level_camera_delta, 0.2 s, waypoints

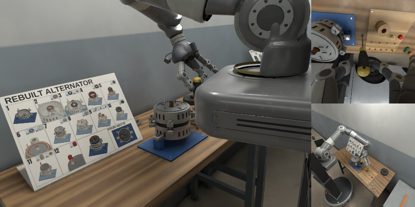R 149 236 940, 33 91 -25, 67 -4 74, 50, tips 0 -37 176, 30 124 157, 0 36 178, -30 125 157. Base. Camera 433, -2 31 95, 100 7 0

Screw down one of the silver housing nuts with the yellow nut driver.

R502499500510502512501t500500500i500500500m500499500r500499500
